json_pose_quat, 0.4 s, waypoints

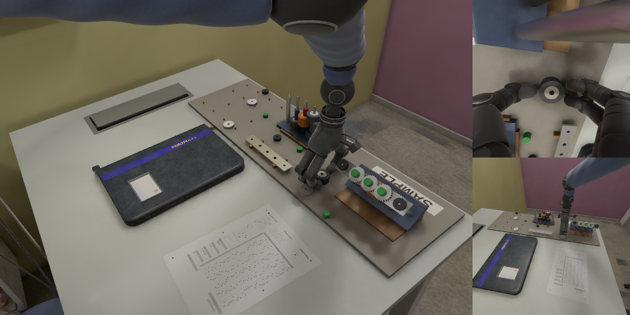R 493 -822 20, -7 4 -100, -82 57 8, 46, tips 0 -35 158, 15 34 161, -15 34 160. Base. Camera -230 -836 705, 72 25 -65, 27 -96 -7
{"arm": {"position": [0.493, -0.822, 0.020], "rotation": [0.019, 0.464, -0.885, -0.034], "gripper": 0.046, "thumb": [0.000, -0.035, 0.158], "index": [0.015, 0.034, 0.161], "middle": [-0.015, 0.034, 0.160]}, "base": [0.000, 0.000, 0.000]}

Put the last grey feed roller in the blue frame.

{"arm": {"rotation": [0.017, 0.462, -0.886, -0.033], "gripper": 0.037, "thumb": [0.000, -0.031, 0.158], "index": [0.015, 0.027, 0.161], "middle": [-0.015, 0.029, 0.160]}, "base": [0.000, 0.000, 0.001]}
